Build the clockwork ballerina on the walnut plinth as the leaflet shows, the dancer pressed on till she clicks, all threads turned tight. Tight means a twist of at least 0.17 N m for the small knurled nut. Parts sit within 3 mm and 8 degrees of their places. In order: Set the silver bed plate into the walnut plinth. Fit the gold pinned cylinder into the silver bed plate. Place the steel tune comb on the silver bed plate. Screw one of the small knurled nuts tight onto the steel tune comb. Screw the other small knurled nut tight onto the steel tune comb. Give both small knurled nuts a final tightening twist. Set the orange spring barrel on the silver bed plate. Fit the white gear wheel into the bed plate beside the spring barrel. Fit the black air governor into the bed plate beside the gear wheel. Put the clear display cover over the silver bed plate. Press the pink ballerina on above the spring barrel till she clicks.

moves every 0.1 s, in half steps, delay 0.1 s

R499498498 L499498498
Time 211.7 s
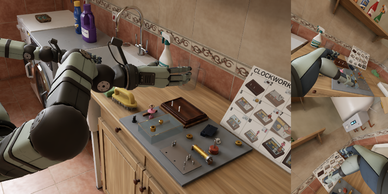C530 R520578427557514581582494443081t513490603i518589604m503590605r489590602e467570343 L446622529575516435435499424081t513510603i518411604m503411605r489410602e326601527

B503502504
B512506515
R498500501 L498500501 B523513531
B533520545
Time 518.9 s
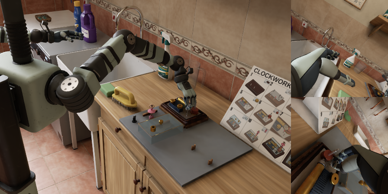C530 R555669521502600499547498412004t512529604i520545605m505547605r491536547e482590512 L415622606593515466466499406081t513510603i518411604m503411605r489410602e304601560

R501512497504500500500
R499508498
hold
R499506498500500500500t500508498
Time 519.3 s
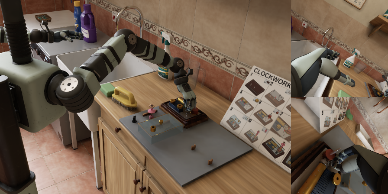C530 R555671521503600502548501412004t512529604i520545605m505546604r491536547e483589511 L415622606593515466466499406081t513510603i518411604m503411605r489410602e304601560

Rt500510497i499496498m500495498
Rr500500499
hold
hold
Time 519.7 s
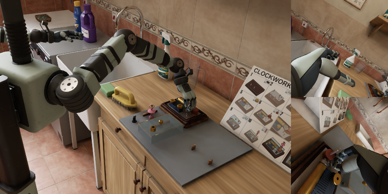C530 R555671521503600502548500412004t512529604i520545605m505546604r491536547e483590511 L415622606593515466466499406081t513510603i518411604m503411605r489410602e304601560

R498504494
R495504493
R497504493
R500504494
R503502497t501508498i499497499
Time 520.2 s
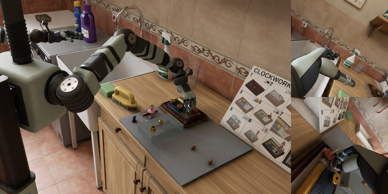C530 R554671521503600502548500412004t512529604i520545605m505547605r491536547e483589511 L415622606593515466466499406081t513510603i518411604m503411605r489410602e304601560

R504500498t501506498i499498499m500496498
R502500499
R501500502r500500501
R498500501
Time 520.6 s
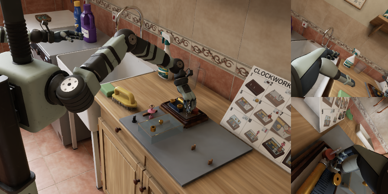C530 R555672521503600502548500412005t512529604i519546605m505547605r491536547e483589511 L415622606593515466466499406081t513510603i518411604m503411605r489410602e304601560

Rt501508498i500497499m500495498
R497500499t501509498i499496499m500494497
Rt501507498r500500499
R498500496t501506498i499497499
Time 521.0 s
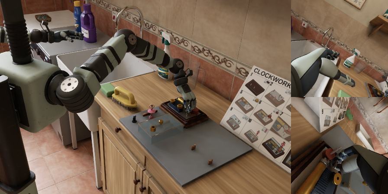C530 R554672521503600502548500412004t512530604i520546605m505547605r491536547e483589511 L415622606593515466466499406081t513510603i518411604m503411605r489410602e304601560

Rm500494498
hold
R501502497m499495498r500500501
R502502499
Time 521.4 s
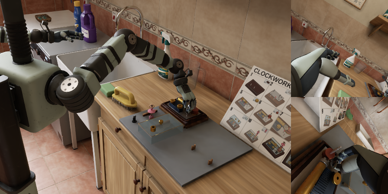C530 R554672521503600502548500412005t512529604i519546605m506547605r491536546e483589511 L415622606593515466466499406081t513510603i518411604m503411605r489410602e304601560

hold
hold
Rt501508498m500495497
Rt500506498
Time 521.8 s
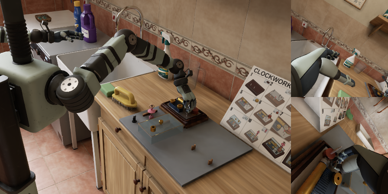C530 R554672521503600502548500412004t512529604i519546605m505547605r491536547e483590511 L415622606593515466466499406081t513510603i518411604m503411605r489410602e304601560

hold
Rm500495498
hold
hold
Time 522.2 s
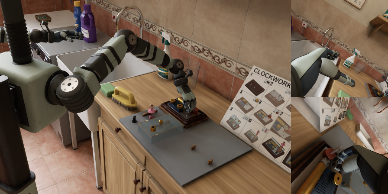C530 R554672521503600502548500412005t512529604i519546605m505547605r491536547e483590511 L415622606593515466466499406081t513510603i518411604m503411605r489410602e304601560

R499506498
R499512498
R501512497
R501510497
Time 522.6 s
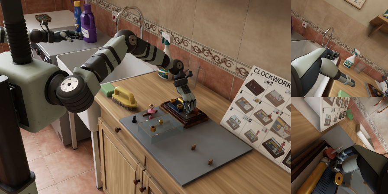C530 R554674521503600502548500412005t512529604i519546605m505547605r491536547e484590511 L415622606593515466466499406081t513510603i518411604m503411605r489410602e304601560

R499506498
hold
Rt501508498m500494497
Rt501509498
Rt501510497i499496499m500493497r500500499
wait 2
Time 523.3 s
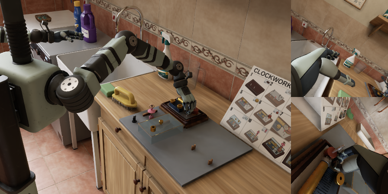C530 R554675521503600502548500412004t512529604i519546605m505547605r491536547e484591511 L415622606593515466466499406081t513510603i518411604m503411605r489410602e304601560

Rt501505498i500498499m500496498
Rt500499500i500500499m500499500r500500501
Ri500501500m500501500
Rt500499500
Rt500499500i500501500m500502500
Ri500502500m500502500
Rt500495500i500506500m500506500
Ri500510500m500509500r500499503
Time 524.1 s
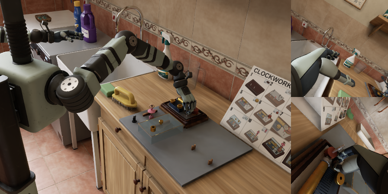C530 R554675521503600502548500412008t512527604i520547605m505549604r491536548e484591511 L415622606593515466466499406081t513510603i518411604m503411605r489410602e304601560

Rt500497500i500511500m500509501r500499504
Ri500509500m500507501r500499504
Ri500502500m500505501r500499504
Ri500498500m500500501r500499504
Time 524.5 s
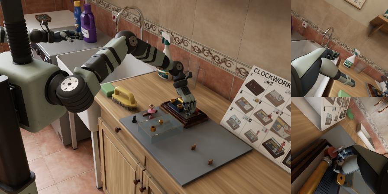C530 R554675521503600502548500412022t512524604i519558605m505558605r491535551e484591511 L415622606593515466466499406081t513510603i518411604m503411605r489410602e304601560

R500490496m500497500
R498470496
R490448496
R478426494498498501500
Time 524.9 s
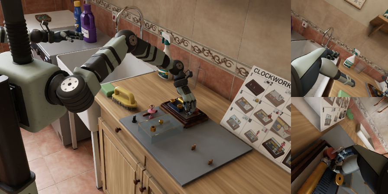C530 R554673521503600502548501412021t512523604i519556605m505557605r491534555e483589511 L415622606593515466466499406081t513510603i518411604m503411605r489410602e304601560

R453426491
R422442489497498499500
R401466486497496499500e425440496
R393486485496496502500
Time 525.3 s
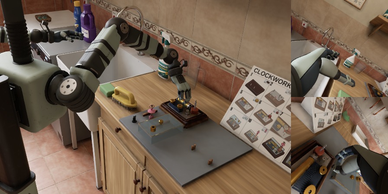C530 R545659520503600501549499413020t512523604i519556605m505556605r491534555e474576509 L415622606593515466466499406081t513510603i518411604m503411605r489410602e304601560

R391496486
R393500485496498502500
R393504485496496502500e462464476
R391506486496496502500e486464467
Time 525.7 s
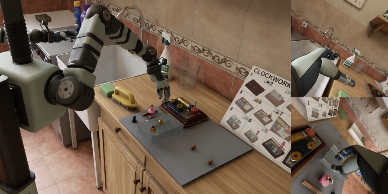C530 R521657517503600499551497414020t512523604i519556605m505556605r491534555e458566506 L415622606593515466466499406081t513510603i518411604m503411605r489410602e304601560

R397514486e494476474
R410532487498498501500e491494495
R431548489496498502500
R458560491
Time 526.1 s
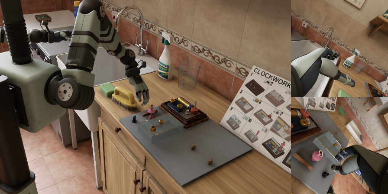C530 R499660514503600497554496416020t512523604i519556605m505556605r491534555e455560501 L415622606593515466466499406081t513510603i518411604m503411605r489410602e304601560

R480558493
R494544496
R500526496
R500512496
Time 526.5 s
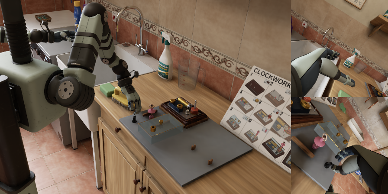C530 R493671513503600495554495416020t512523604i519556605m505556605r491534555e457565506 L415622606593516466466499406081t513510603i518411604m503411605r489410602e304601560

hold
R501498497500498500500
hold
R501500497
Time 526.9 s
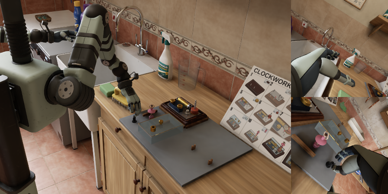C530 R493673513503600496554495416020t512523604i519556605m505556605r491534555e458566507 L415622606593515466466499406081t513510603i518411604m503411605r489410602e304601560

hold
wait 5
R503500497
hold
hold
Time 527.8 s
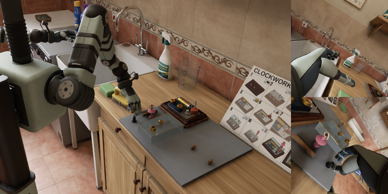C530 R494673513503600495555495416020t512523604i519556605m505556605r491534555e458567507 L415622606593515466466499406081t513510603i518411604m503411605r489410602e304601560

hold
R500520494
R501540493
R502542495
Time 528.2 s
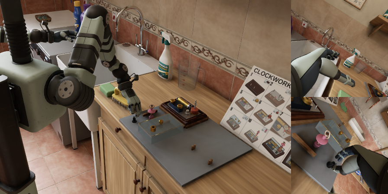C530 R494676512503600495555495416020t512523604i519556605m505556605r491534555e458567508 L415622606593515466466499406081t513510603i518411604m503411605r489410602e304601560

R501530497
R500516496
hold
hold
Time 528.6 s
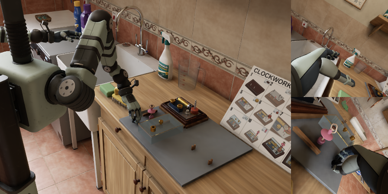C530 R494682512503600495555495416020t512523604i519556605m505556605r491534555e461572511 L415622606593515466466499406081t513510603i518411604m503411605r489410602e304601560

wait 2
Rm500498500
Rt500504500i500497500m500495500
hold
Rm500495500
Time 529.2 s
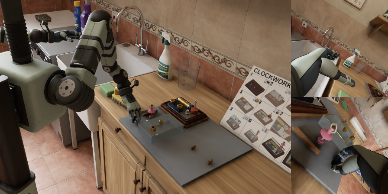C530 R494681512503600495555495416018t512524604i519556605m505554605r491534555e461572511 L415622606593515466466499406081t513510603i518411604m503411605r489410602e304601560

Rt500504500i500497500m500495500
Rm500495500
Rt500504500i500497501m500495500
Rt500504500i500497501m500495500
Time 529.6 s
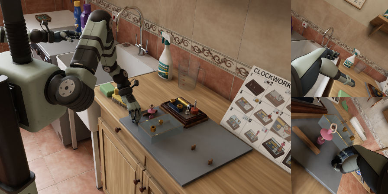C530 R494681512503600495555495416009t512528604i519552605m505548605r491534555e461572511 L415622606593515466466499406081t513510603i518411604m503411605r489410602e304601560

Rt500499500i500496500m500500499
Ri500494500m500501499
Ri500494500
Ri500494500
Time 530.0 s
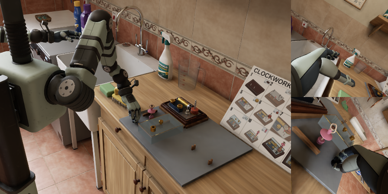C530 R494681512503600495555495416007t512528605i520548606m505547605r491534555e461572511 L415622606593515466466499406081t513510603i518411604m503411605r489410602e304601560

Rt501506499i500499499m500498500
Rt501509498i499499498m500497499r500500498
Rt501508498
Ri499498498r500500498
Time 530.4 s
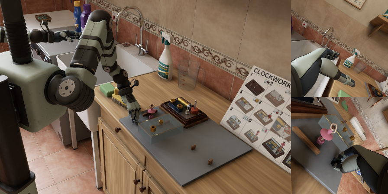C530 R494681512503600495555495416005t512529605i520545607m505547605r491534555e461572511 L415622606593515466466499406081t513510603i518411604m503411605r489410602e304601560

Rt501507498i499497498m500497499r500500498
Ri499495498m500496498r500500498
Rr500500498
Ri500496499r500500498
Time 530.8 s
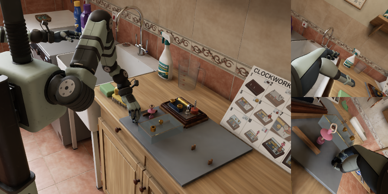C530 R494681512503600495555495416004t513530604i519547605m505547605r491534552e461572511 L415622606593515466466499406081t513510603i518411604m503411605r489410602e304601560

R499496498
R501482497500498500500r500501498
R501462497500494500500
R506436498503484501500e491454463
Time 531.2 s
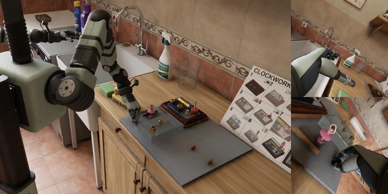C530 R494680512503600495555495417004t513530604i520546605m506547605r491535550e460571510 L415622606593515466466499406081t513510603i518411604m503411605r489410602e304601560

R514416497503474501500r500501498e487442447
R538414498500464500500e478446446
R564422498499456498500e481458454
R589448501500452500500
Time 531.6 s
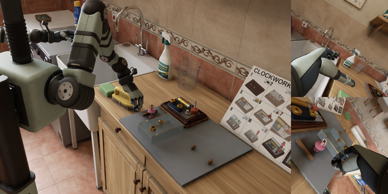C530 R498664512503600497569496428004t513530604i520546605m506547605r491536548e457560500 L415622606593515466466499406081t513510603i518411604m503411605r489410602e304601560

R602476502500450500500
R609492503500450500500t501508497
R608496501500448500500t501509497i498496498m499496498
R608500501502448499500t501510497i498495498m499495498
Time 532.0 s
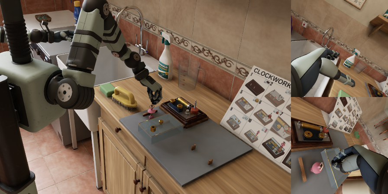C530 R518657513503600498590496457004t513530604i520546605m506547605r491536547e462556494 L415622606593515466466499406081t513510603i518411604m503411605r489410602e304601560

R608502499501450497500
R606508500501454497500i499494498
R600518501502460499500
R578534501500468500500
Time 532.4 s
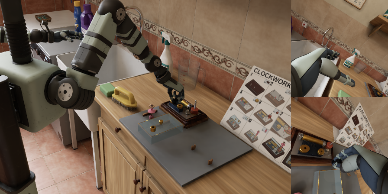C530 R540658514504600499600496492003t513531604i520546605m505547605r491536547e476558488 L415622606593515466466499406081t513510603i518411604m503411605r489410602e304601560

R551546499500476500500
R523544499502486499500
R506534500502494499500t500508498i499495498
R500518500t500506498i499496498m500497498
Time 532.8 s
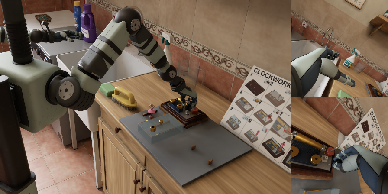C530 R553666515504600500599496510003t513531604i520546605m505547605r491536547e488565487 L416622606593516466466499406081t513510603i518411604m503411605r489410602e304601560

hold
hold
hold
hold
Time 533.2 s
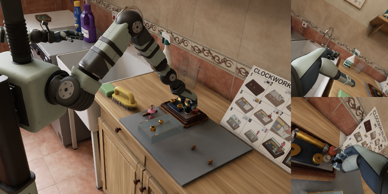C530 R553669515504600500599496511004t513530604i520546605m505547605r491536547e489566487 L415622606593515466466499406081t513510603i518411604m503411605r489410602e304601560

R497508497501494502500
R497514497499488503500
R498516496499492503500
R499514498
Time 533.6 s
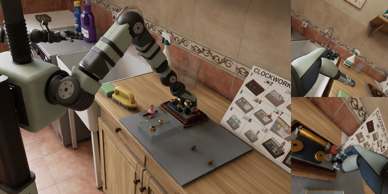C530 R552671515503600500599498516004t513530604i520546605m505547605r491536547e490567487 L415622606593515466466499406081t513510603i518411604m503411605r489410602e304601560

R499510498
R499504498
hold
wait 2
R499504498
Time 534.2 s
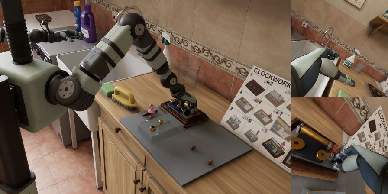C530 R552673515502600500599498516004t513530604i520546605m505547605r491536547e491568487 L415622606593516466466499406081t513510603i518411604m503411605r489410602e304601560

R499510498
R499512498
R499510498
hold
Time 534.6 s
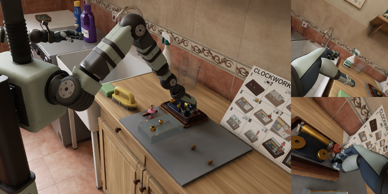C530 R552674515502600500599498516004t513530604i520546605m505547605r491536547e492569488 L415622606593515466466499406081t513510603i518411604m503411605r489410602e304601560

hold
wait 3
Rt500503499i500498499m500498499
Rt500499500i500499500m500499500
Ri500501500m500501500
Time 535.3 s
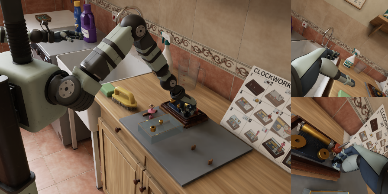C530 R552675515502600500599498516005t512529604i520546605m505547605r491536547e492570488 L415622606593515466466499406081t513510603i518411604m503411605r489410602e304601560

hold
Rt500499500i500502500m500502500
Ri500502500
Rt500495500i500506500m500506500
Rt500492500i501512500m500510500r500499504
Rt500492500i500514500
Ri500513500r500499504
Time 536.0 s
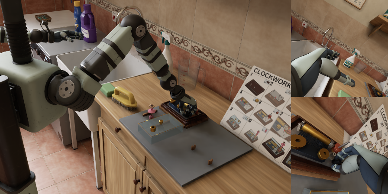C530 R552675515502600500599498516020t512523604i520555605m505555605r491535549e492570488 L415622606593515466466499406081t513510603i518411604m503411605r489410602e304601560

Ri499505500m500503500r500499504
Ri500504500r500499504
Ri500502501
R502500499
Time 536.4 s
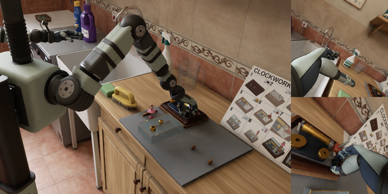C530 R552675515502600500599498516028t512519604i519561604m505560605r491534554e492570488 L415622606593515466466499406081t513510603i518411604m503411605r489410602e304601560

R502492499i501502501
R499476498r500500501
R488460492500508500500i501501500
R467454477500524500500i500498500
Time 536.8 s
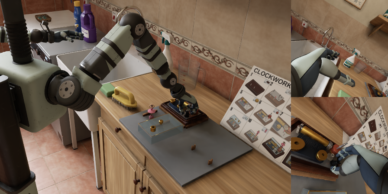C530 R552672515502600500599498515030t512519604i520562606m505560605r491534555e491568487 L416622606593516466466499406081t513510603i518411604m503411605r489410602e304601560

R450460466500538500500i500497500
R441470461500548500500
R440480459500552500500
R443484461500554500500
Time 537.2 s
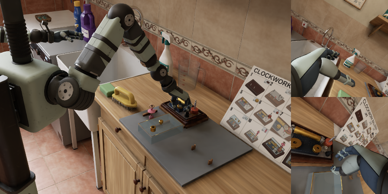C530 R542664508503600500599497486028t512519604i520560606m505560605r491534556e482561487 L415622606593515466466499406081t513510603i518411604m503411605r489410602e304601560

R443486461500554500500
R440488459498554501500
R440492459498550501500
R446496462500542500500
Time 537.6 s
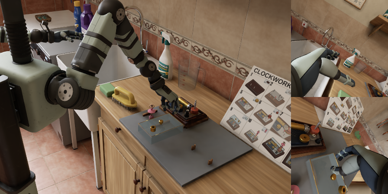C530 R529661500503600498586497449028t512519604i520560606m505560605r491534556e473558490 L415622606593515466466499406081t513510603i518411604m503411605r489410602e304601560

R460504471500528500500
R480516482498516501500
R494520490
hold
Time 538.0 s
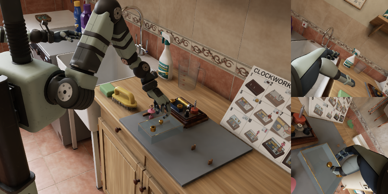C530 R522663495503600497575496434028t512519604i520559606m505560605r491534556e471557491 L415622606593515466466499406081t513510603i518411604m503411605r489410602e304601560

hold
hold
hold
hold
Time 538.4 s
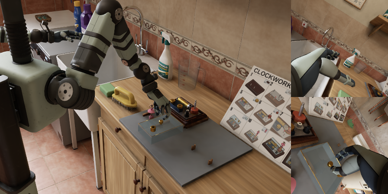C530 R522664495503600497575496434028t512519604i520559606m505560605r491534556e471558492 L415622606593515466466499406081t513510603i518411604m503411605r489410602e304601560

hold
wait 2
R499518498
R501536497502502499500
R502538499
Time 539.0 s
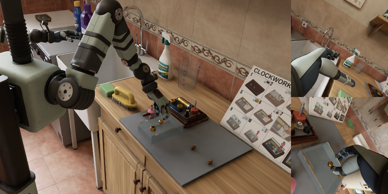C530 R522665495503600497575496434028t512519604i520559606m505560605r491534556e472559492 L415622606593515466466499406081t513510603i518411604m503411605r489410602e304601560

R502528499
R501514497
R500504496
hold
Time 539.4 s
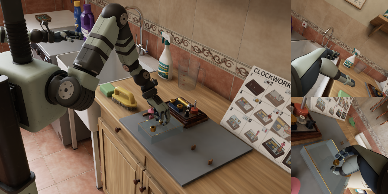C530 R522671495503600497575496434028t512519604i520559606m505560605r491534556e475563496 L415622606593516466466499406081t513510603i518411604m503411605r489410602e304601560

hold
hold
Rt500501500i500498500m500499501
Rt500505500i500494500m500496501
hold
